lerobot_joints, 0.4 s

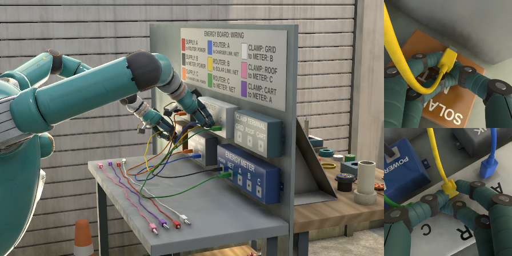R joints 127 48 -92 94 67 -57 15, 654 -6 201, 70 20 -69, 16 89 42, 0, tips 0 -8 143, 12 16 147, -12 -7 140. L joints 119 85 -117 95 79 -21 -19, 661 363 77, 69 -15 -71, -22 89 -41, 0, tips 0 9 144, 12 -14 146, -12 9 139. Torso joints 424. Base. Camera 26 -1535 510, 34 92 -19, 94 -35 -1
{"right_j1.pos": 126.5, "right_j2.pos": 48.4, "right_j3.pos": -91.5, "right_j4.pos": 93.7, "right_j5.pos": 67.0, "right_j6.pos": -57.4, "right_j7.pos": 15.0, "right_grip.pos": 0, "right_thumb_x.pos": 0.0, "right_thumb_y.pos": -7.5, "right_thumb_z.pos": 142.5, "right_index_x.pos": 11.5, "right_index_y.pos": 15.5, "right_index_z.pos": 147.2, "right_middle_x.pos": -11.5, "right_middle_y.pos": -7.0, "right_middle_z.pos": 139.7, "left_j1.pos": 118.7, "left_j2.pos": 84.6, "left_j3.pos": -117.2, "left_j4.pos": 94.5, "left_j5.pos": 79.5, "left_j6.pos": -20.8, "left_j7.pos": -19.1, "left_grip.pos": 0, "left_thumb_x.pos": 0.0, "left_thumb_y.pos": 9.4, "left_thumb_z.pos": 144.0, "left_index_x.pos": 11.5, "left_index_y.pos": -14.1, "left_index_z.pos": 146.3, "left_middle_x.pos": -11.5, "left_middle_y.pos": 9.4, "left_middle_z.pos": 138.8, "t1.pos": 424.2, "forward.pos": 0.0, "left.pos": 0.0, "turn_left.pos": 0.0}

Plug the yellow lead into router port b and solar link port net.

{"right_j1.pos": 126.5, "right_j2.pos": 48.2, "right_j3.pos": -91.5, "right_j4.pos": 93.4, "right_j5.pos": 66.5, "right_j6.pos": -57.7, "right_j7.pos": 15.3, "right_grip.pos": 0, "right_thumb_x.pos": 0.0, "right_thumb_y.pos": 11.5, "right_thumb_z.pos": 131.0, "right_index_x.pos": 11.5, "right_index_y.pos": -6.0, "right_index_z.pos": 137.7, "right_middle_x.pos": -11.5, "right_middle_y.pos": -14.0, "right_middle_z.pos": 134.7, "left_j1.pos": 118.6, "left_j2.pos": 84.4, "left_j3.pos": -117.1, "left_j4.pos": 94.0, "left_j5.pos": 80.1, "left_j6.pos": -20.5, "left_j7.pos": -19.8, "left_grip.pos": 0, "left_thumb_x.pos": 0.0, "left_thumb_y.pos": -11.7, "left_thumb_z.pos": 131.2, "left_index_x.pos": 11.5, "left_index_y.pos": 5.9, "left_index_z.pos": 137.6, "left_middle_x.pos": -11.5, "left_middle_y.pos": 16.5, "left_middle_z.pos": 134.5, "t1.pos": 424.0, "forward.pos": 0.2, "left.pos": 0.0, "turn_left.pos": 0.0}
